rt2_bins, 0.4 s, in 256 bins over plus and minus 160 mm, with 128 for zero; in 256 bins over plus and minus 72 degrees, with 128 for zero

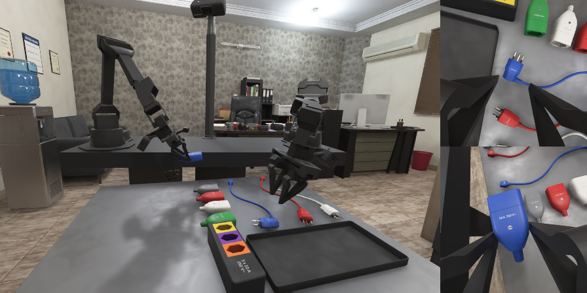R 297 -117 114, -6 54 -84, 100 10 -1, 42. L 553 117 84, -3 -26 -97, -100 -8 5, 44. Camera 994 -90 296, -97 13 -20, 12 99 3

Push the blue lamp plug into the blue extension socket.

0 128 128 128 128 128 128 130 131 127 115 132 128 127 85
